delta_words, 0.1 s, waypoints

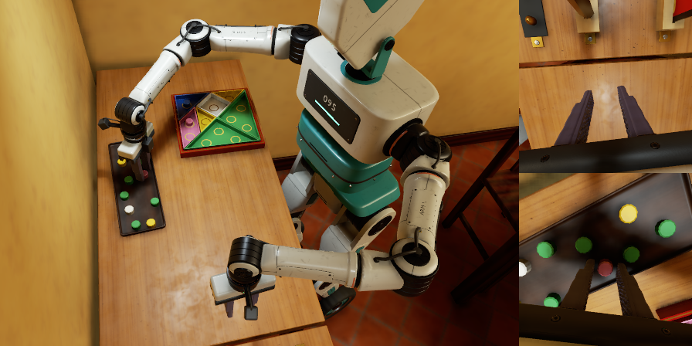R -275 1067 820, 0 100 0, 29 -1 96, 36. L 34 978 364, 0 100 0, -95 0 -31, 40. Base. Camera 1096, 6 79 62, 100 -8 0

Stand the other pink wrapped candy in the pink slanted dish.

R down 1 ccw 1 close 36 L right 0 B500500500
